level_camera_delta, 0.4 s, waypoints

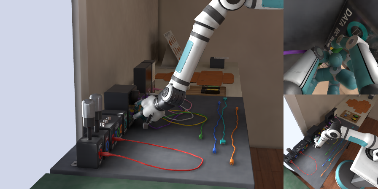R -7 481 1773, -50 51 70, -13 -84 52, 18, tips 0 14 124, 16 -6 146, 11 15 147, 15 -11 103, 22 8 80. Base. Camera 519, 0 21 98, 100 0 0

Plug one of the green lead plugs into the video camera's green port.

R495499500500500500508t500514478i495515495m504484494r497494490l498499514 B500500500
